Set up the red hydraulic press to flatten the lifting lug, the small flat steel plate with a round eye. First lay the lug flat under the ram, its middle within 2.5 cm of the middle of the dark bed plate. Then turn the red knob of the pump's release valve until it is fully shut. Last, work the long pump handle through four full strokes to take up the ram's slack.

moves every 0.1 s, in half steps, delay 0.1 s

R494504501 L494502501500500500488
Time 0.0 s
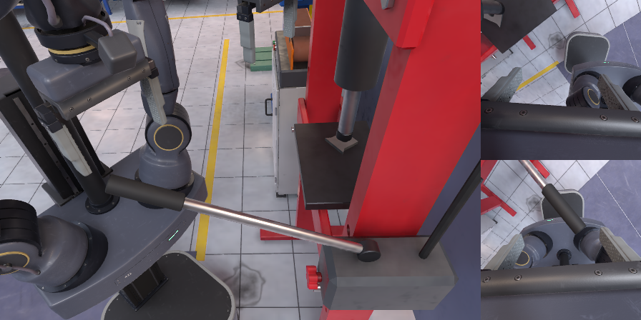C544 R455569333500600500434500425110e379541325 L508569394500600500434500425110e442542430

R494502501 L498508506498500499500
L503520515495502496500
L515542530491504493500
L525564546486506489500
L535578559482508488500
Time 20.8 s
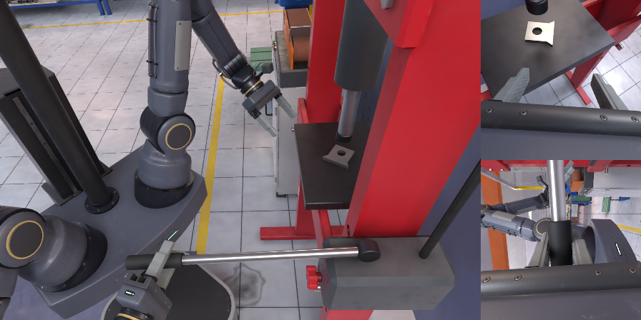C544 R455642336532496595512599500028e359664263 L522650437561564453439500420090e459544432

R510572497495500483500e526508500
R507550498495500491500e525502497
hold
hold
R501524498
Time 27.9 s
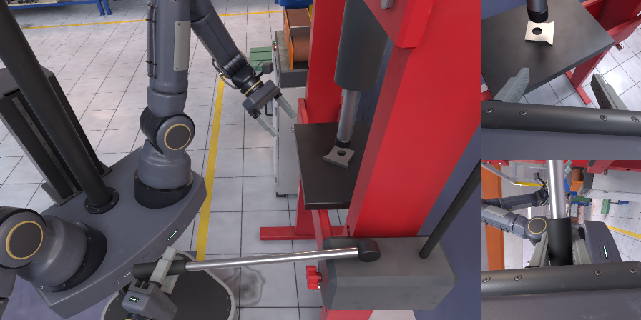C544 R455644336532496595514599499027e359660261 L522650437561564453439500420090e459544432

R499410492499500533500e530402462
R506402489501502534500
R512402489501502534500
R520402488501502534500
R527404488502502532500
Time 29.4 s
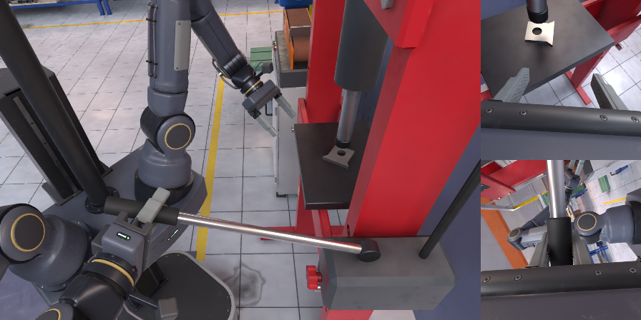C544 R458604336530510595470596500028e367614252 L522649437561564453439500420090e458544432

R477630490499500463500e491630505
R486630489499500463500
R496632489499500463500
R503632490499500463500
R512626489497500465500e517614536
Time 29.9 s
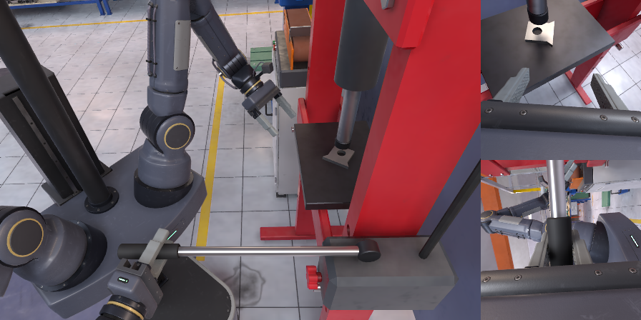C544 R454633336532500595503600499028e359645255 L521649437561564453439500420090e459544432

R517620488498502468500
R519596489499502476500
R517574488498502483500
R514550488
R512534489498502496500
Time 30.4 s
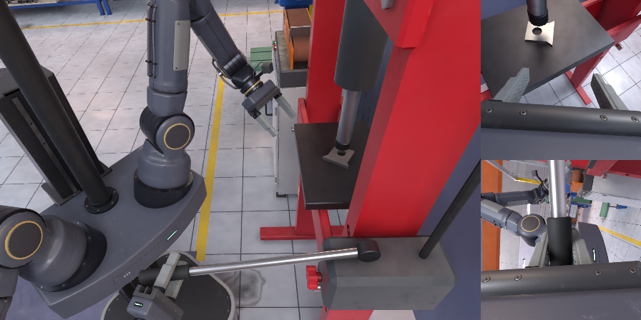C544 R456652336531493595525597499028e359666264 L521649437561564453439500420090e459544432

hold
R509524489
hold
R510530487500502497500
R512534489499502494500e527506498
R512532489
hold
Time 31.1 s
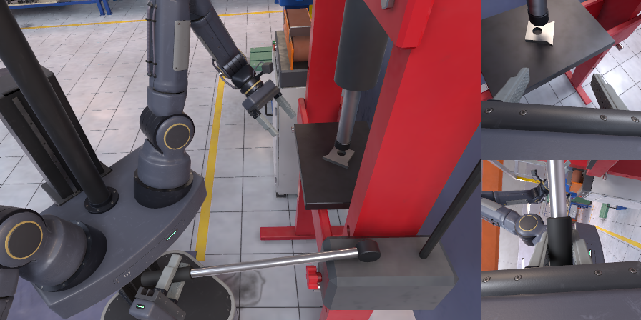C544 R456654336531493595526596499028e360667264 L522649437561564453439500420090e459544432

hold
R506512489498502503500
R502492488498502512500
R496458489499502520500
R493434489500502526500e517430465
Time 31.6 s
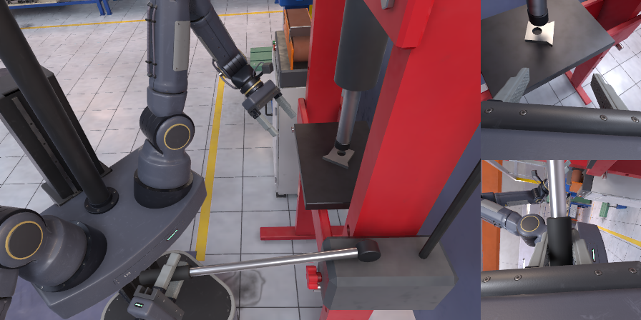C544 R456651336531494595522597499028e359663262 L522649437561564453439500420090e459544432

R496416489501502531500
R500408487501500534500
R507402488501500534500
R514402486501502534500e543392478
R521404486502502532500
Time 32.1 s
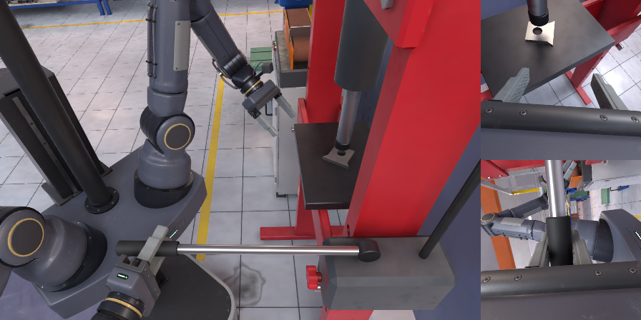C544 R454625337531503595492600499027e360636253 L522649437561564453439500420090e459544432

R527404486502502532500
R534408486502502532500
R535418485502502530500
R530440485501502524500
R521466486502502514533
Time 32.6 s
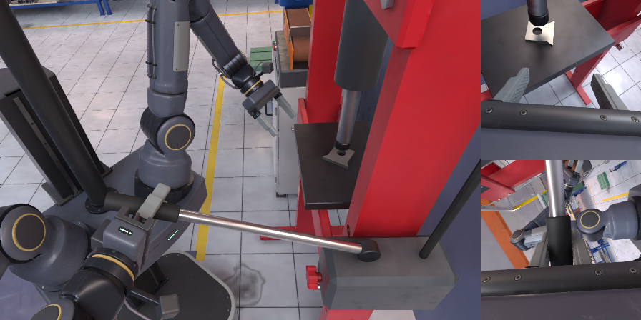C544 R461597336528512595461592500027e369607254 L522649437561564453439500420090e458545432

R511490486501504506500
hold
hold
hold
hold
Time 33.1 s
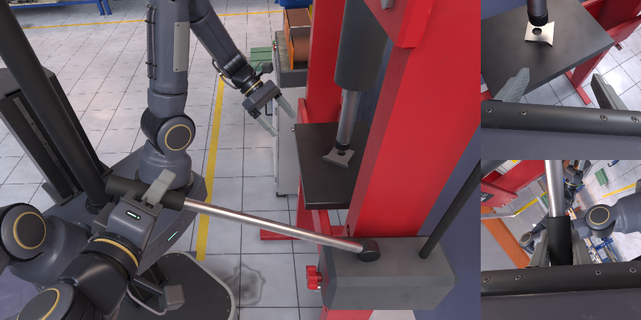C544 R463592336527514595455589500027e371601255 L522649437561564453439500420090e458545432

hold
hold
hold
R494502501
hold
